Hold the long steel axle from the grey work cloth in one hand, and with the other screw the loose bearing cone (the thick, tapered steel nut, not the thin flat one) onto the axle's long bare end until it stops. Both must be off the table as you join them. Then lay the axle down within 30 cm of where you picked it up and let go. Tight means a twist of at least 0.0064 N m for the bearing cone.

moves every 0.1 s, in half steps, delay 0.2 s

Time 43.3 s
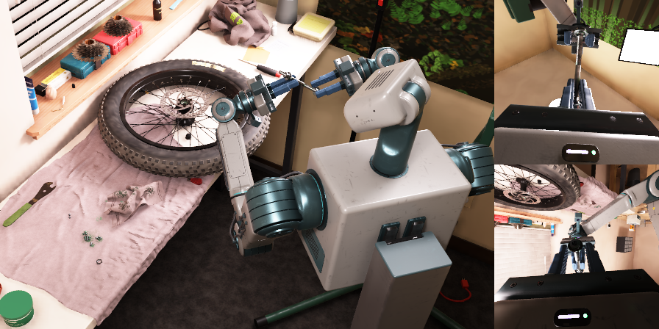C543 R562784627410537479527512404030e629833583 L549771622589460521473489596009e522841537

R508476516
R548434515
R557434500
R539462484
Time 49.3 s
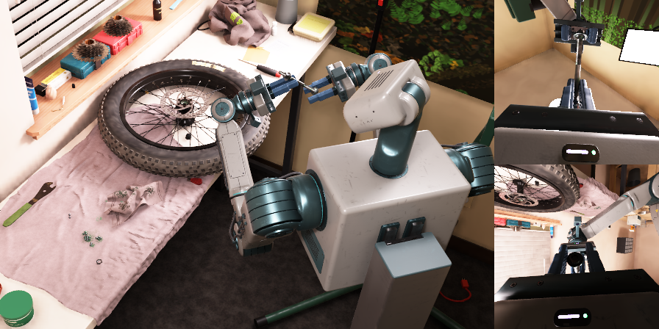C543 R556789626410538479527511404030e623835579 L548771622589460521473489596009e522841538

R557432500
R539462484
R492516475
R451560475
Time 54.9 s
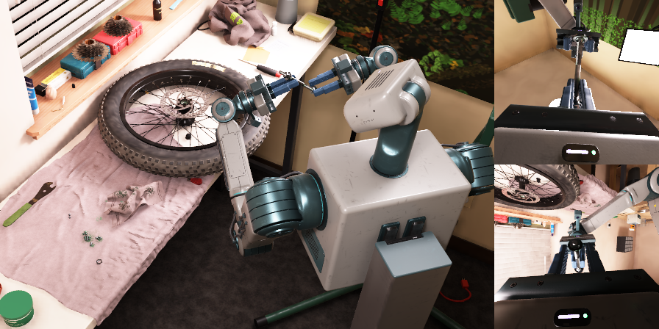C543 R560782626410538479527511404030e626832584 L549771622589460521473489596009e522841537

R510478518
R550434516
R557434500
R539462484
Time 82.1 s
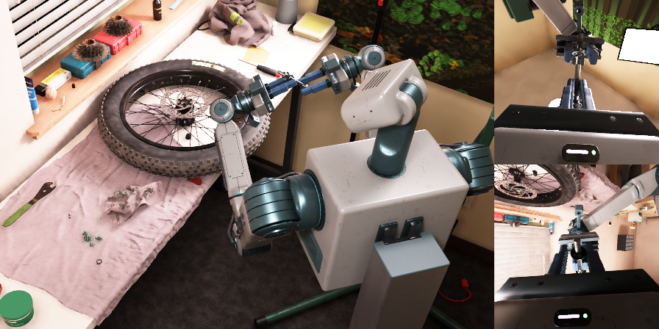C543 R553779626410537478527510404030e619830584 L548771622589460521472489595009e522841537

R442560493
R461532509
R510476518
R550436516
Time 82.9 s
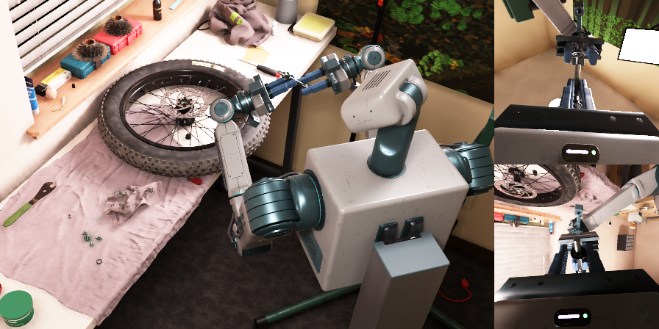C543 R553779626410537478527510404030e619830584 L548771622589460521472489595009e522841537

R449554488
R466530500
R489506506
hold
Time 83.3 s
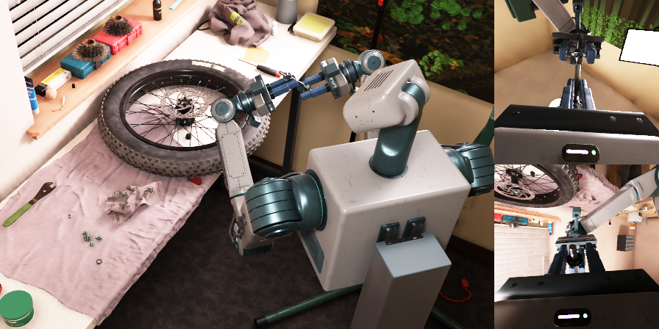C543 R550784623409536478527510404031e615833579 L548771622589460520473490596009e522841538

R506496501
hold
hold
hold
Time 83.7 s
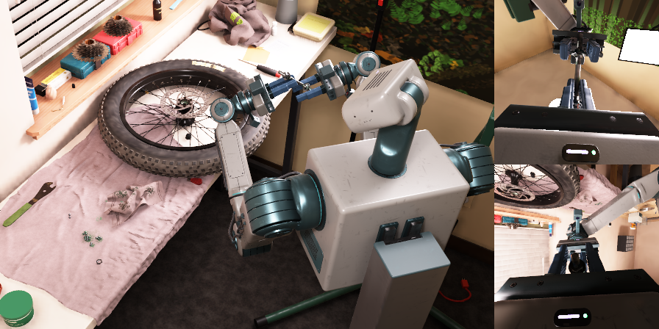C543 R549785624409536478527510404030e614833578 L548771622589460521473489596009e522841537

hold
hold
R495502504
R496500508
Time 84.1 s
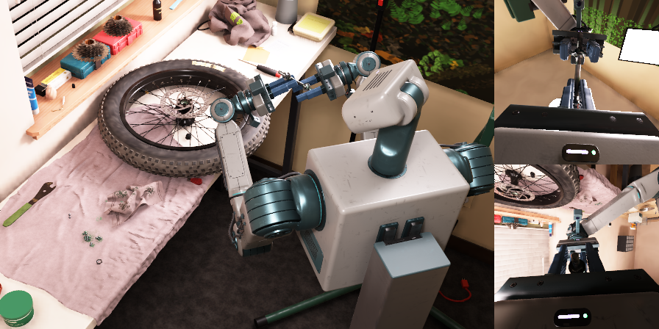C543 R548785624410537478527510404030e614833578 L548771622589460521473489596009e522841537

R520468512
R547436510
R554434497
R537462482
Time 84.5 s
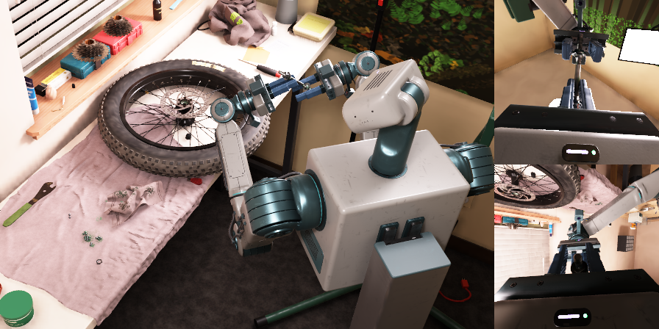C543 R548785625410536478527510404031e614832579 L548771622589460521472489595009e522841537

R492516475
R454558478
R442560493
R461532509500500500500
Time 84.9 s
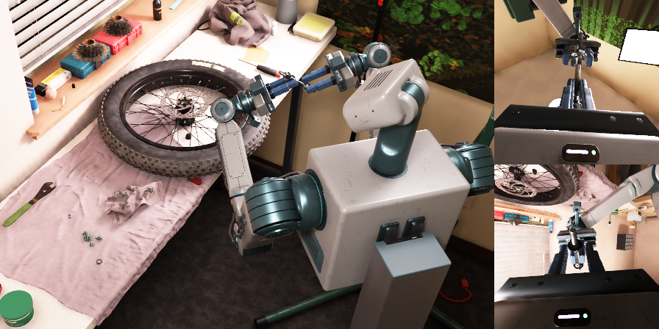C543 R555778624409536478527510404030e619830584 L548771622589460521473489596009e522841537

R507476518
R550436516
R560434500
R541462484
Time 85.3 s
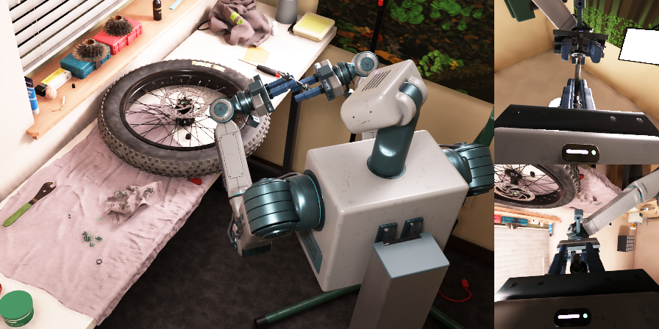C543 R548785624409536478527510404031e614832579 L547771622589460521473489596009e522841538

R492516475
R450558477
R441560491
R461532509
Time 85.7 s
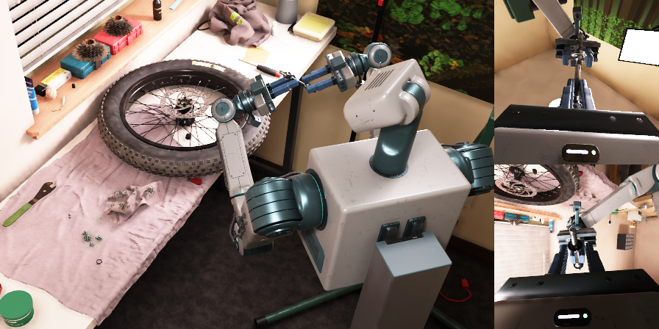C543 R555778624409536478527510404030e619830584 L549771622589460521473489596009e522841537

R510476518
R549436519
R553438505
R533464493
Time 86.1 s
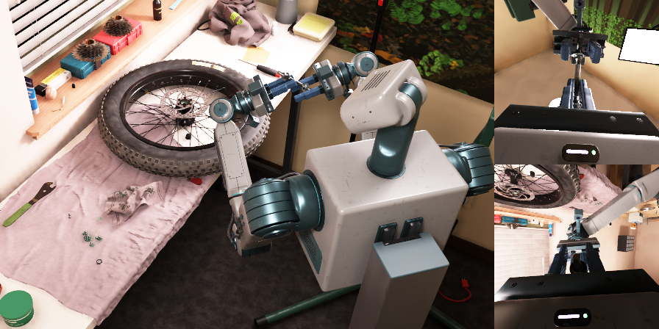C543 R547784624409536478527510404030e614832579 L547771622589460521473489596009e522841538

R511488488
hold
hold
hold
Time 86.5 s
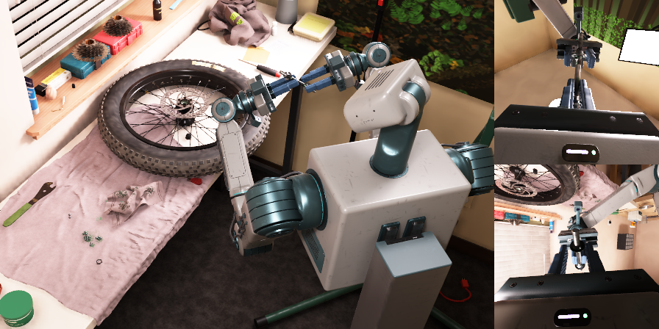C543 R554778625409536478527510404030e619829584 L549771622589460521473489596009e522841537

hold
hold
hold
hold
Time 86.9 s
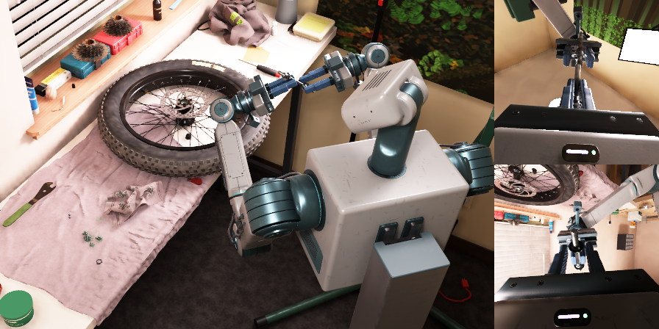C543 R553778625409536478527510404030e619830584 L548771622589460521473489596009e522841537

R502494490
R501498486
R482524484
R457552486
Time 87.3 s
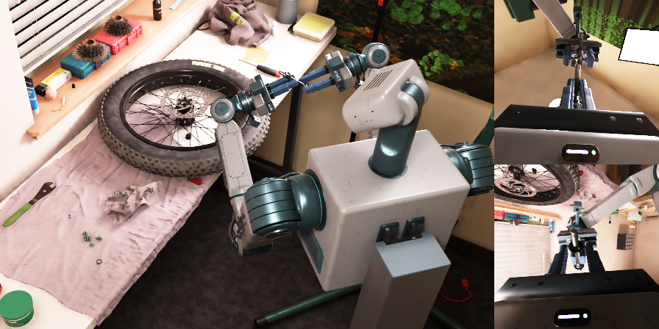C543 R554778624409536478527510404030e619830584 L548771622589460521473489596009e522841537

R453550497
R466526510
R506480516
R538444515
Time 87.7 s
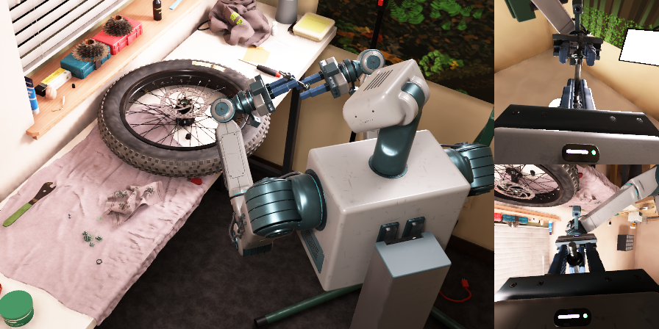C543 R550783623409536478527510404030e614833579 L548771622589460521473490596009e522841538

R545448504
R531470493500500503500
R512488490497500515500
R502496490493498529500
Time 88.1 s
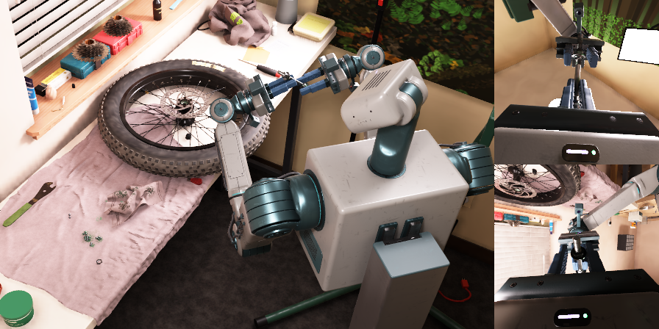C543 R552779625409536478527510404030e617830583 L548771622589460522472489595009e522841537

R501498494489496537500
R503498497489494543500
R504496499488494546500
R506496498487496547500
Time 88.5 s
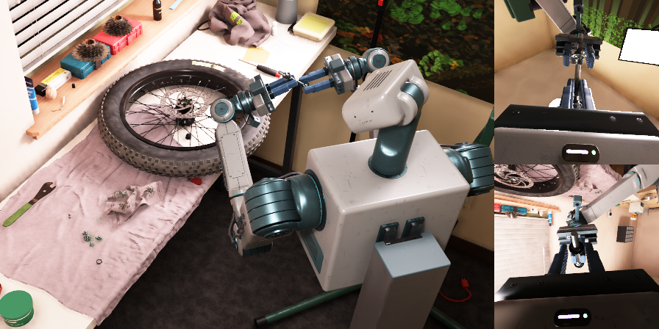C543 R553778624406525476527511404030e622833581 L548771622589460521473489596009e522841537

R506496498487496547500
R503496497487496547500
R503498497487496547500
R502498499487496547500
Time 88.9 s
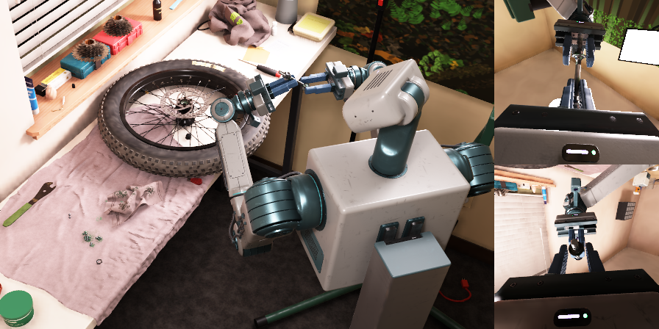C543 R554778625404500473527511404030e626838575 L548771622589460521473489596009e522841537

R503498500486496545500
R503498500486496545500
R503498500487496547500
R503498497487496547500
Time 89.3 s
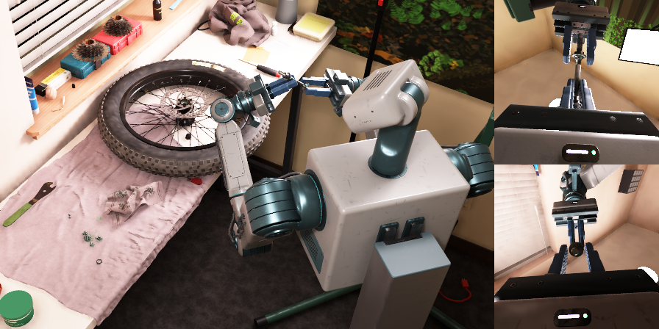C543 R554778625408474471527511404030e627842568 L548771622589460521473489596009e522841538

R502498496487496547500
R502498496493498545500
R500498497517514540500
R500498497545536536500
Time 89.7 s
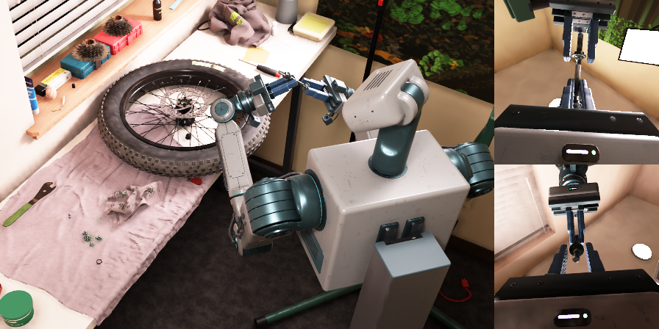C543 R555778625418450472527511404030e623845562 L548771622589460521473489596009e522841538

R500498497566554533500
R502498499575564531500
R502498499579568530500
R500498497578566529500
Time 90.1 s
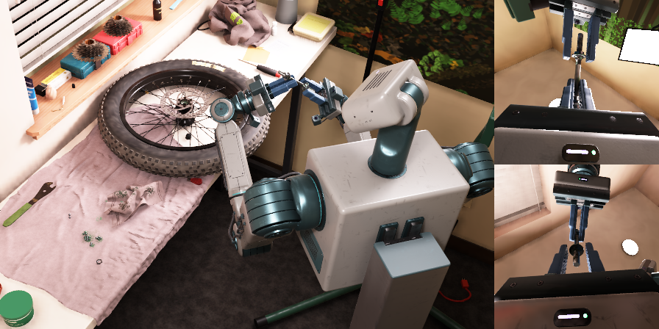C543 R554778625426438472510531405030e620846559 L548771622589460521473489596009e522841537

R500498497556548521500
R500496497533528512500
hold
R502496496
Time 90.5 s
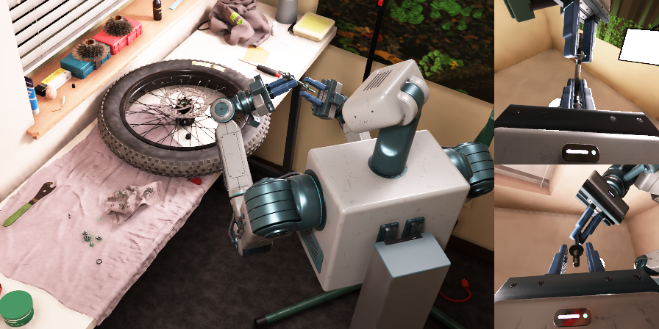C543 R554778625427438473473564428030e619846559 L548771622589460521473489596009e522841537

hold
hold
hold
R500498497
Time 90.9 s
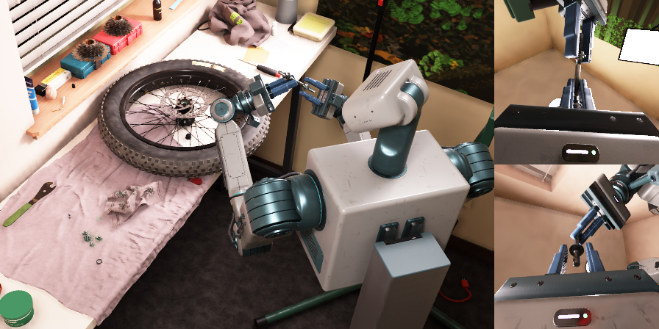C543 R555778625427438473468567433030e619846559 L548771622589460521473489596009e522841537

R500498497500500500497
R500498497500500500496
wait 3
R500498497500500500497
hold
hold
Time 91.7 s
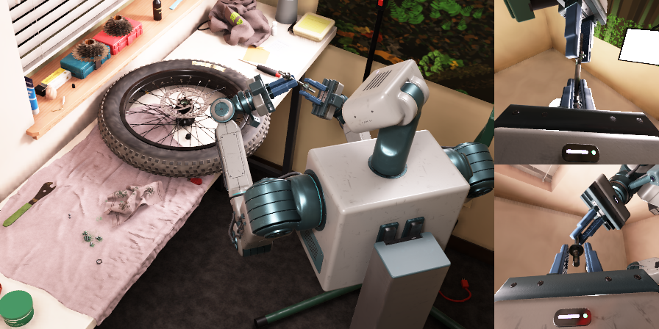C543 R555778625426438473468567433026e619846559 L548771622589460521473489596009e522841537

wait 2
R502496496469472487500
R502496496436442475500
R502496496410420466500
R500498497399410462500
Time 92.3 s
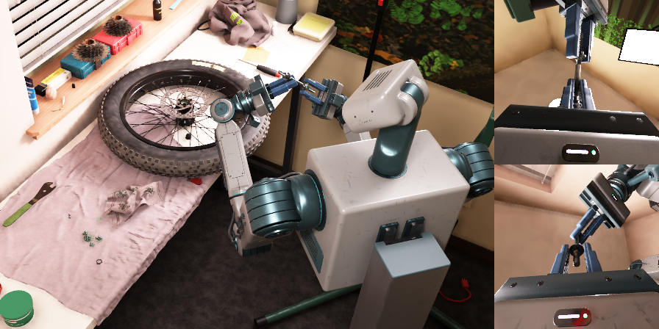C543 R554778625426438473474563427025e619846559 L548771622589460521473489596009e521841537

R500498497392408460500
R500498497390408458500
R500498497390406458500
R500496497390406458500
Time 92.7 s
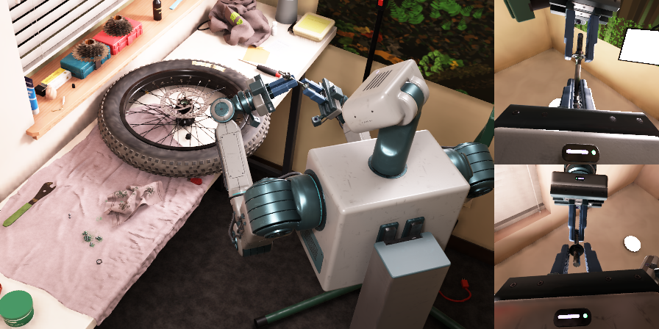C543 R554778625427438472524514404025e619845560 L548771622589460521473489596009e522841538

R502496499390406458500
R502498499390406458500
R502498499390408458500
R502498496390408458500
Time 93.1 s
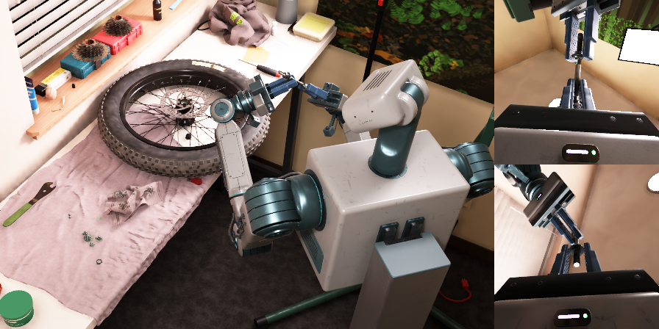C543 R554778625427438472563454438024e619845560 L548771622589460521473489596009e522841537

R502498496390408458500
R502498496390406458500
R500498497389406459500
R500498497389406459500
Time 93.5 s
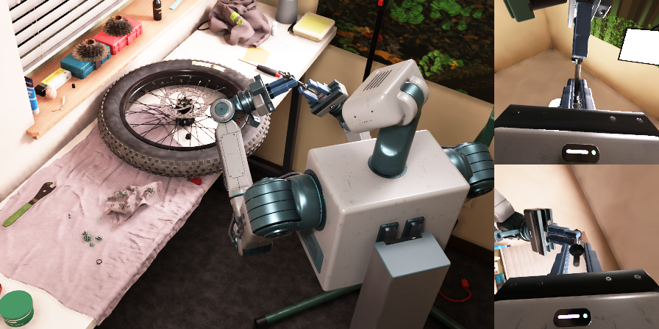C543 R555778625426438472562422509025e620846560 L548771622589460521473489596009e522841537

R500496497390406458500
R500496497390406458500
R500496497390406458500
R500498497390408458500
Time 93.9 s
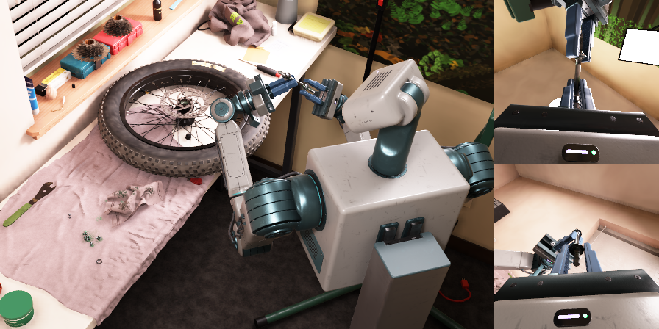C543 R555778625427438472522439576024e619845560 L548771622589460521473489596009e522841537

R500498497390408458500
R500498497390408458500
R500498497390406458500
R500496497394410460500
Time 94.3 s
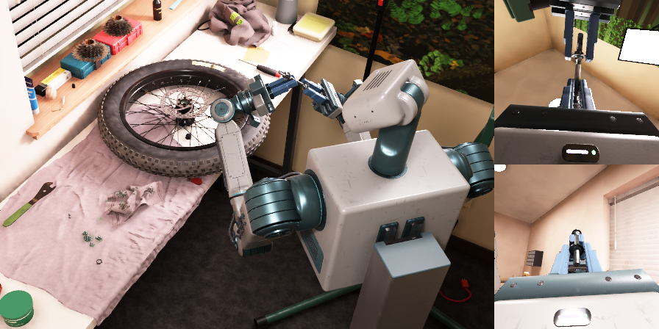C543 R555778625427438472469493595025e619845560 L548771622589460521472489596009e522841537

R500496497422434471500
R500496497455462483500
hold
hold
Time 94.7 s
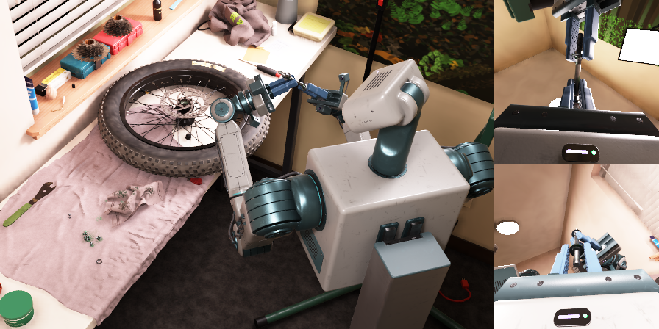C543 R554778625427438472437545563024e619845560 L548771622589460521473489596009e522841537

hold
R502498496500500500497
R502498496500500500536
hold
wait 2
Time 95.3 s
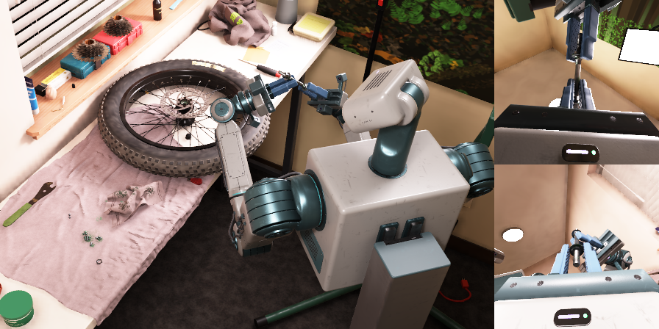C543 R554778625427438472435550558024e619845560 L548771622589460521473489596009e522841537

hold
hold
R503500500
R517510504504504502500
